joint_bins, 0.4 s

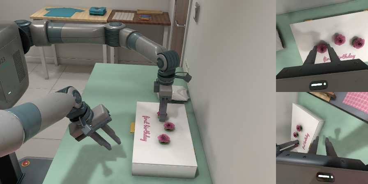R joints 116 54 -123 137 -119 53 -17, 546 -202 110, 47 25 -85, -81 -27 -53, 29. L joints 92 7 -92 61 92 -89 53, 731 12 85, 1 0 -100, 0 -100 0, 45. Torso joints 600. Base. Camera 639 -818 723, -2 84 -54, 100 4 4

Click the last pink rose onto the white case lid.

128 128 128 128 128 128 128 57 127 128 128 128 127 129 128 84 128 128 128 128
